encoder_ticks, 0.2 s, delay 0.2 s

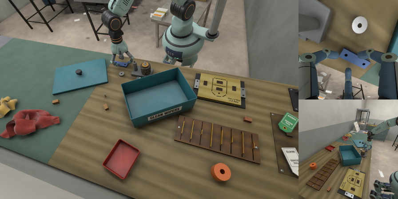R joints 17 17 103 4 49 54, 436 -135 24, 0 0 -100, 29 -96 0, 51, tips 0 -33 134, 29 17 134, -29 17 134. Torso joints 167. Base. Camera 872 392 619, -42 -34 -84, -56 83 -6
2241,2246,3225,2096,2604,2660,51,0,-33,134,29,17,134,-29,17,134,167,0,0,2048

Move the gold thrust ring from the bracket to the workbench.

2236,2227,3220,2093,2627,2656,41,0,-28,132,25,15,132,-25,15,132,167,0,0,2048
